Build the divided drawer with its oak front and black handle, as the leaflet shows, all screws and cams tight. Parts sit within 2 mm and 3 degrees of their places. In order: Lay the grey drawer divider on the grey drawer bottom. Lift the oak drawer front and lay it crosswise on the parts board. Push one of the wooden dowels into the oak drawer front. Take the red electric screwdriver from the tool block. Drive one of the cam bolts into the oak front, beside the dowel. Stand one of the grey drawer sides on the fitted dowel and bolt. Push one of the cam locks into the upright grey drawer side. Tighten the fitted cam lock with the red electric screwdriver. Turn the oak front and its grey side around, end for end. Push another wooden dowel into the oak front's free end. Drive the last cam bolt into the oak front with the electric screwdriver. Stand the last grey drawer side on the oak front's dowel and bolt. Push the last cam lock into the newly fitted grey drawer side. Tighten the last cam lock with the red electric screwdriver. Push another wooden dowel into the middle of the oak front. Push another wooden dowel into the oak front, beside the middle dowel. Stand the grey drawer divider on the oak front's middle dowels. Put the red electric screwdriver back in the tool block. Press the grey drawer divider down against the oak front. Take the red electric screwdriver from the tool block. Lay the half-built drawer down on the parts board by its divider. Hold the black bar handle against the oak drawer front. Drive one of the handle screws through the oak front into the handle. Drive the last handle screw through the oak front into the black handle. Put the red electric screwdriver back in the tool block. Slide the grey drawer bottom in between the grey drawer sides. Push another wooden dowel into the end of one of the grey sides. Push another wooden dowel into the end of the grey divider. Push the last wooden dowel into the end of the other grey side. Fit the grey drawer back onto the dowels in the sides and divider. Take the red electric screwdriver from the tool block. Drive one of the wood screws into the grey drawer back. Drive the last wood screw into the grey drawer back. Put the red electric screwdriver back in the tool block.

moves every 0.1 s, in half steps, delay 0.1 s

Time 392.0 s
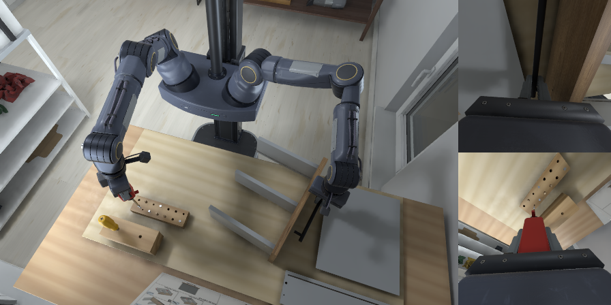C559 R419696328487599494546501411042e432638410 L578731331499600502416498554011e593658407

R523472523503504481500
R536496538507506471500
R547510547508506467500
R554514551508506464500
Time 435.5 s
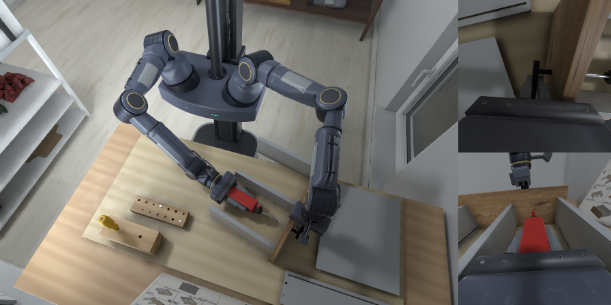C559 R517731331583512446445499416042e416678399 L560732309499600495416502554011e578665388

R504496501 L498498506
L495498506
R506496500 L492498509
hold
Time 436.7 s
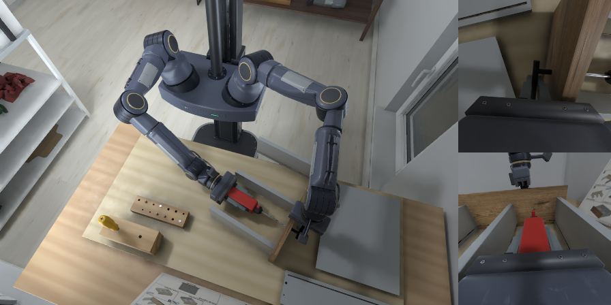C559 R517732331583512446445499416042e416678399 L560732309500600495416503554011e579664388

hold
L489498509504502504500
hold
hold
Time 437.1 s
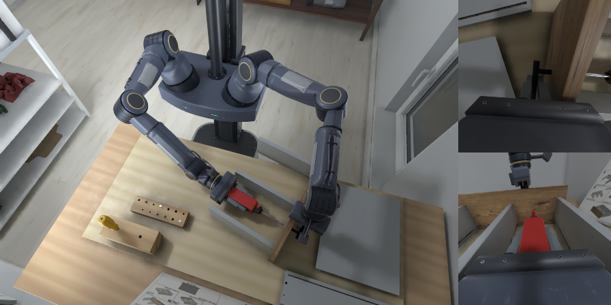C559 R517732331583512446445499416042e416678399 L560732309500600495416502554011e579664388

hold
hold
hold
L488496508
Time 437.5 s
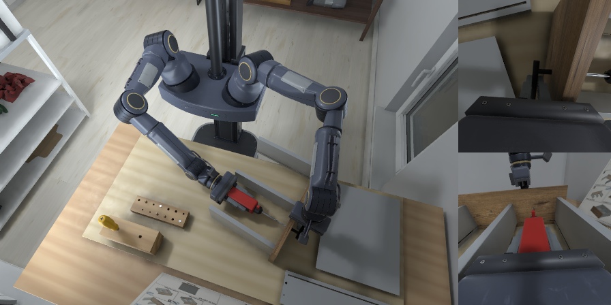C559 R517732331583512446445499416042e416678399 L560732309499600496416502554011e579665388

hold
hold
hold
hold
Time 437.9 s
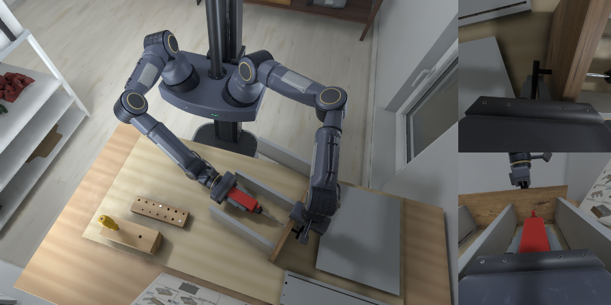C559 R517732331583512446445499416042e416678399 L560732309500600496416502554011e578665388

hold
hold
hold
hold
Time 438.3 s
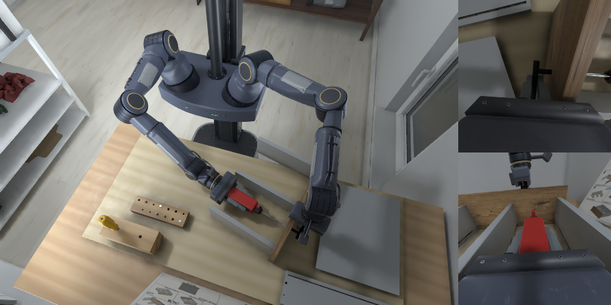C559 R517732331583512446445499416042e416678399 L560732309500600496416502554011e578665388

R504494501 L491496508
R503496503 L493496507501500501500
R499496504 L498496506
R498496506 L499498504500500500500
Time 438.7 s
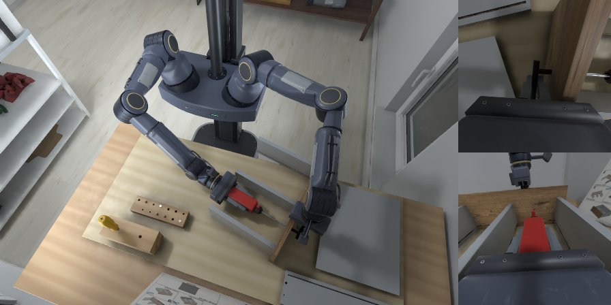C559 R517732331583512446445499416042e415678399 L560732309499600496416502554011e578665388

hold
L500498506
hold
hold
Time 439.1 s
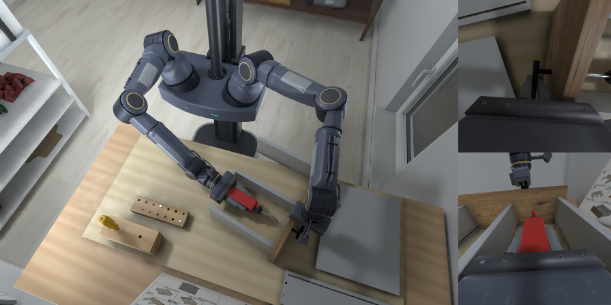C559 R517731331583512446445499416042e415678399 L560732309499600496416502554011e578665388

L499498504
hold
L497498503
hold
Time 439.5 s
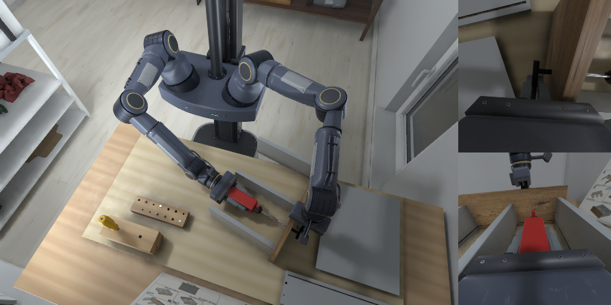C559 R517732331583512446445499416042e415678399 L560732309499600496416502554011e578665388

hold
hold
hold
L497498503
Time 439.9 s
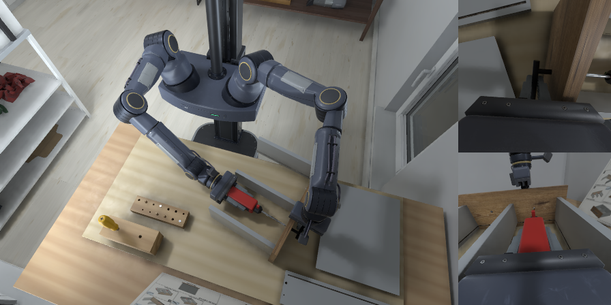C559 R517731331583512446445499416042e415678399 L560732309499600496416502554011e578665388

hold
hold
hold
R500496503
